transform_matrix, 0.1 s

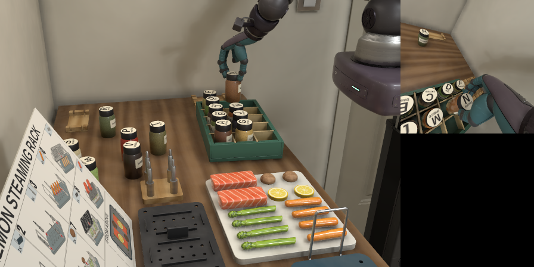R 393 -188 1029, -1 -1 -100, 62 -79 0, 34, tips 15 21 124, 23 70 125, 6 70 126, -11 42 56, -22 41 51. Base. Camera 632 997 1408, -11 -90 -43, -99 12 1
matrix: 0.788 0.616 -0.010 0.393 0.616 -0.788 -0.011 -0.188 -0.015 0.002 -1.000 1.029; gripper: 0.034; thumb: 0.015 0.021 0.124; index: 0.023 0.070 0.125; middle: 0.006 0.070 0.126; ring: -0.011 0.042 0.056; little: -0.022 0.041 0.051
base: 0.000 0.000 0.000

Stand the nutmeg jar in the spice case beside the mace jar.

matrix: 0.787 0.616 -0.022 0.394 0.615 -0.788 -0.026 -0.187 -0.034 0.007 -0.999 0.977; gripper: 0.019; thumb: 0.016 0.037 0.121; index: 0.022 0.062 0.123; middle: 0.006 0.061 0.123; ring: -0.011 0.043 0.056; little: -0.021 0.041 0.052
